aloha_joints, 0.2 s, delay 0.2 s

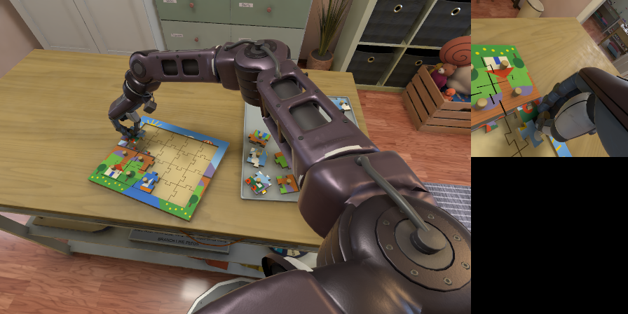R joints 84 26 -100 62 115 -46 -39, 611 -47 64, -1 1 -100, 44 90 1, 4, tips 13 30 104, 20 48 105, 5 46 105, -9 34 50, -18 34 46. Torso joints 624. Base. Head -34 55. Camera 112 -42 534, 47 -32 -82, -57 -82 0
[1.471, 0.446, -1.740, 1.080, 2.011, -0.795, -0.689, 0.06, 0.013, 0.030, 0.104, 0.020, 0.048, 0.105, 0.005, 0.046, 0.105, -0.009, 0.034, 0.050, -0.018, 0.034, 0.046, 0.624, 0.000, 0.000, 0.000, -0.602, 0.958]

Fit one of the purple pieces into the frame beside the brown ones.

[1.450, 0.443, -1.730, 1.070, 2.008, -0.781, -0.716, 0.00, 0.013, 0.036, 0.103, 0.020, 0.045, 0.104, 0.005, 0.043, 0.104, -0.009, 0.034, 0.050, -0.018, 0.034, 0.046, 0.624, 0.000, 0.000, 0.000, -0.601, 0.958]
